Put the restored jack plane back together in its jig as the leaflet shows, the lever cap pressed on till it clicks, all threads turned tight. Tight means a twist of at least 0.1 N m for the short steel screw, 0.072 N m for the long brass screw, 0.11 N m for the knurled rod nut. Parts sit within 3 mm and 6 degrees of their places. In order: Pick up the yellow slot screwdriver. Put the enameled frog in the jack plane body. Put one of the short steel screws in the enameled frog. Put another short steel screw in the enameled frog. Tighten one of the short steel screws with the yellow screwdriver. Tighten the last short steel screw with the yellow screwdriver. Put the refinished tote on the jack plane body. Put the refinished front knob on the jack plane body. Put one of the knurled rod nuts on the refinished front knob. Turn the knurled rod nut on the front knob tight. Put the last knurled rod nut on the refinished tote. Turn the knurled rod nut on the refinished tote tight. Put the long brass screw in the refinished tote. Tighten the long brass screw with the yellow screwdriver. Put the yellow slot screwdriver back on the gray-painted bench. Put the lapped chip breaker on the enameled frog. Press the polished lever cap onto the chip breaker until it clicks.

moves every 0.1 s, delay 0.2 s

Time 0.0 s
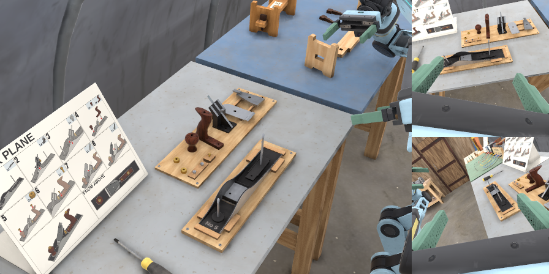C539 R600685589436514424429527565110e669733672 L589673479431552550570530565110e607704406

hold
R500497500 L500497500
R501489500e499491499 L501490500e501490500
R501480499500500501500e500483498 L502481499500500501500e501482500
R501476500e500478498 L501476499e502478499
R500477500e499479498 L500477500e504477498
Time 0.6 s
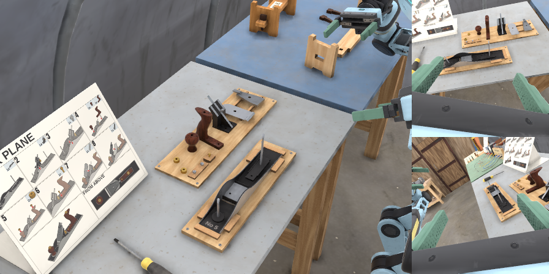C539 R600682589436514424429527565110e668731672 L589669479431552550570530565110e608702406

R500479500e500480497 L500479501e504479498
R499485500e505483497 L499484501e499484501
R498495501500500499500e507491497 L498493501500500499500e495494503
L499500501e496500502
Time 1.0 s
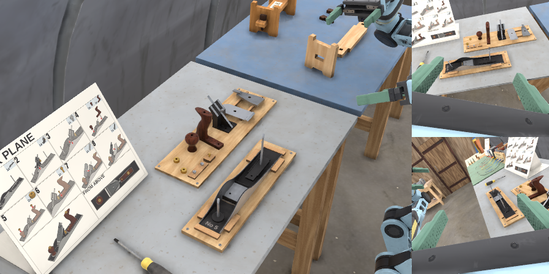C539 R600671589436513424429526565110e668722671 L589659478430552550569531565110e609692405

Le501501499
hold
L500499499
hold
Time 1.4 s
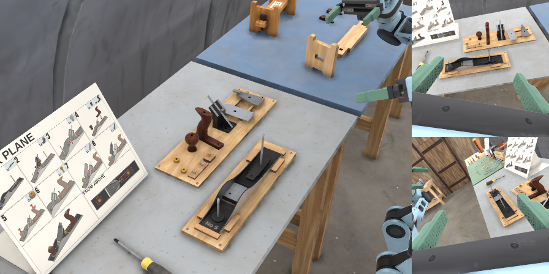C539 R599672589436514424429527565110e670720670 L589659479431552550570530565110e608690406

R500500500 B500501500
B501504499
B502508497
B504512496
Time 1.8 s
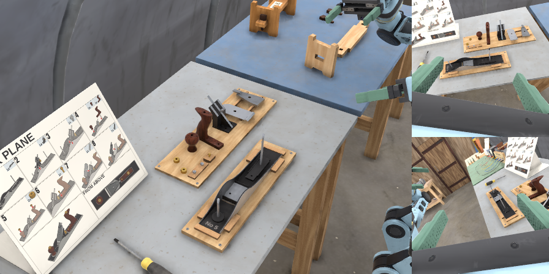C539 R599671589436514424429527565110e669720670 L589659479431552550570530565110e608690406

B505515496
B505518495
B506522493
B507524492
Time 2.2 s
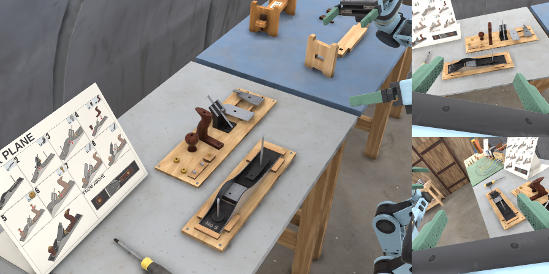C539 R596671585435514425430527566110e668720666 L584659475431552551570530564110e604690403

B507527492
B508529491
B509531491
B510533490
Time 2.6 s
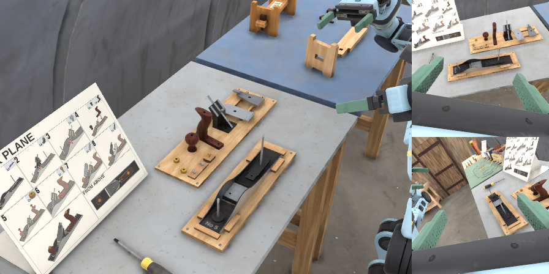C539 R591671578433514427431527567110e664720658 L576659468433552552572530563110e594690396

B510535489
B510537489
B510538489
B511537489
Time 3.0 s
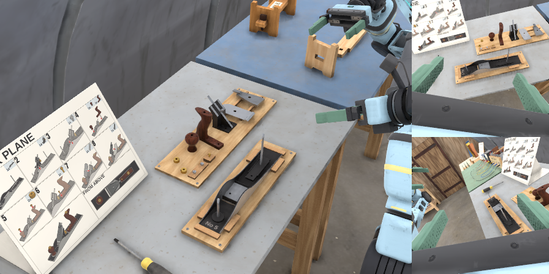C539 R583671569431514429434527570110e659720647 L564659460434552554574530560110e581690387

B511538488
B511538488
B511538488
B511537489
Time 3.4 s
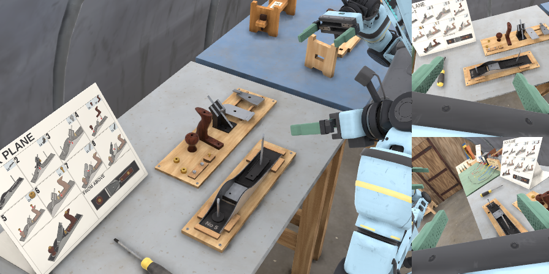C539 R573671559429514431436527572110e652720634 L551659450436552557576530558110e565690377

B510536489
B510534490
B509532490
B509530491
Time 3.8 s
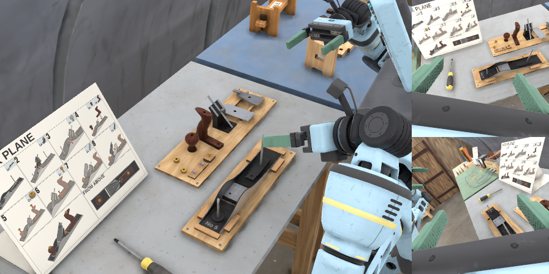C539 R564671549426514434439527574110e645720621 L538659441438552559578530555110e549690368

B508529491
B507527492
B506524493
B506520494
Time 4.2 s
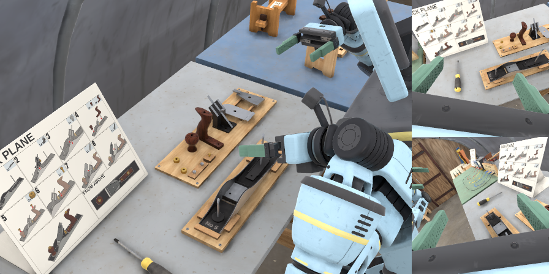C539 R556671542424514436441527576110e639720611 L527659435440552561580530553110e535690360

B505517495
B504513496
B503510497
B502507498
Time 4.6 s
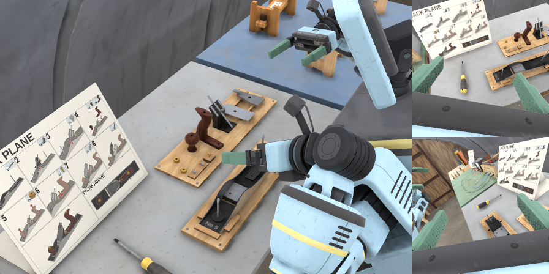C539 R550671537423514437442527577110e635720605 L519659430441552562580530551110e526690356

hold
hold
hold
hold
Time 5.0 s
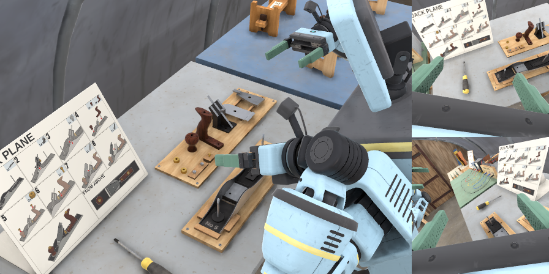C539 R549671535423514438442527577110e633720602 L517659429441552562581530551110e523690354

hold
L498501500499501500500
L497501502497503501500
L496501503496504502500
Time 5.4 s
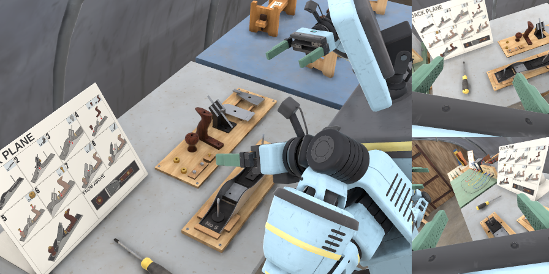C539 R549671536423514438442527577110e633720603 L517659429442552562581530551110e523690354

L495502503495504502500
L493503503495506502500e496502504
L492503504494507503500e494503505
L491504505492508504500e495501504
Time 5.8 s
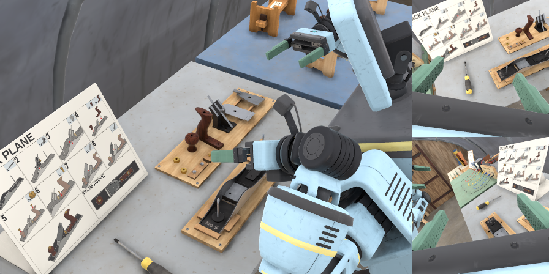C539 R549671536423514438442527577110e633720602 L515660430444555562583535544110e523690354

L490505506491509504500e497499503
L489506507491510504500e496500504
L487507508490512504500e496501503
L486508508490513505500e495502505
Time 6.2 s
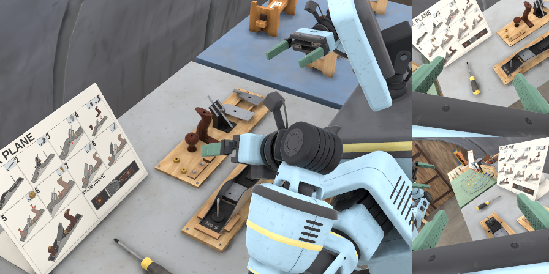C539 R549671536423514438442527577110e633720602 L511662433449560562585544527110e521691356

L485509509489513506500e494501505
L484511510489514506500e495500505
L484513510488516506500e495500505
L483515510488517506500e493503507
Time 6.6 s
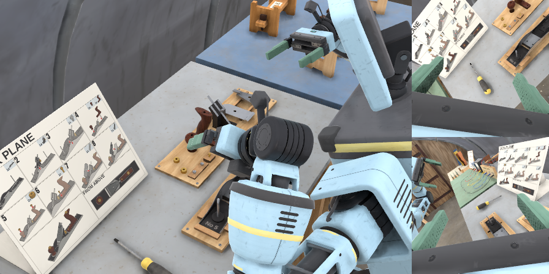C539 R549671536423514438442527577110e633720602 L504666437456567560585553502110e519691358

L482517511488518506500
L482519511487518506500e493500507
L482520511487519507500e494499506
L482522511488520507500e495501505
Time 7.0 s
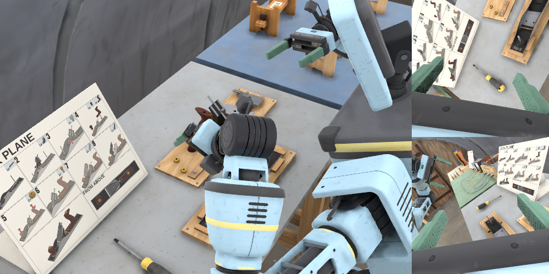C539 R549671536423514438442527577110e633720602 L496673441466575557576558470110e516692360

L482524510488520507500e496500504
L483526510488521506500e495498506
L483527509488521506500e494500507
L484529507488522506500e494500508
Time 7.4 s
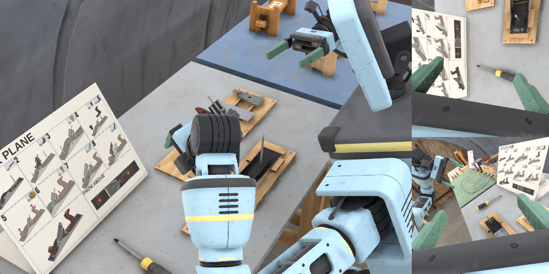C539 R549671536423514438442527577110e633720602 L488683446475582551556555438110e513692363

L485530506488522506500e495499506
L486530505488522505500e495498506
L486531503488522505500e495498506
L487531502489522504500e496498505
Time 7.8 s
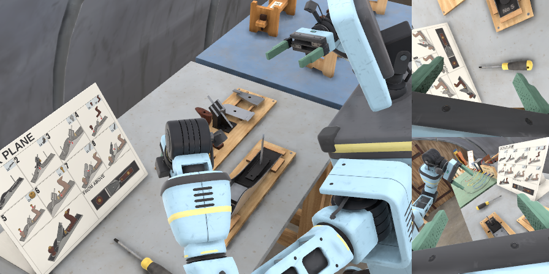C539 R549671536423514438442527577110e633720602 L481697449483590541527544415110e511692366

L488531500489521503500e496500504
L489530498490521503500e496499505
L490530497490520503500e497499504
L491528495491520502500e497497505
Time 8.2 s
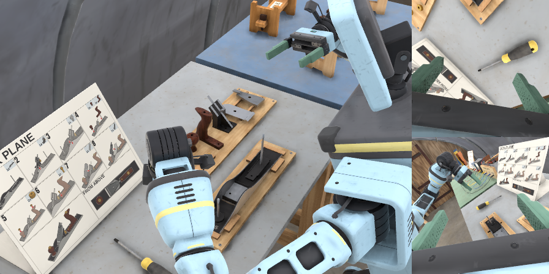C539 R549671536423514438443527577110e633720602 L475710449490595529495529404110e509691369

L492527494491519501500e497497504
L492526493491517501500e497498504
L493523492492516501500e498499503
L494521492493515500500e499498501
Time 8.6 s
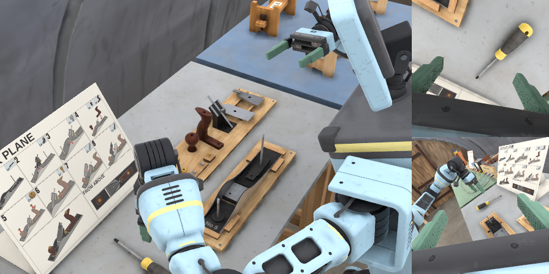C539 R549672536423514438443527577110e633720602 L471723447495598518466515407110e507690371

L495520492494514500500e498499503
L495517492494513500500e499499501
L496515492495511499500e498498503
L497513493496509499500e498499503
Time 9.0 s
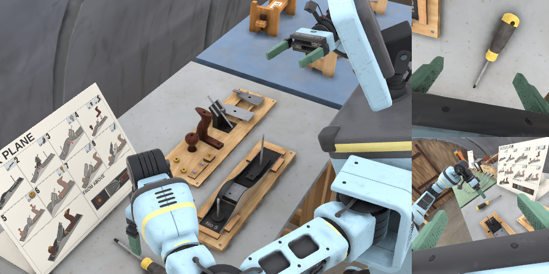C539 R549671536423514438442527577110e633720602 L469732443498600508446506416110e506689372

L498510494496507500500e498499503
L498507495497506500500e500499500
L498506496498504500500e499499502
L499504498499502500500
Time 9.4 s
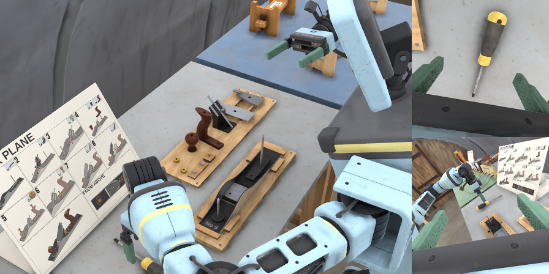C539 R549671536423514438442527577110e633720603 L467738440500600502435501424110e506689373

hold
hold
L499505499500500500485
L499510499499500500465
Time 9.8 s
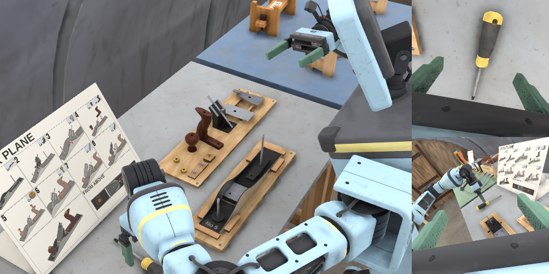C539 R549671536423514438442527577110e633720602 L467739439500600500433500426110e506689373

L499513499499499500500
L498515499500499500467
L498516498
L498517498500499500491
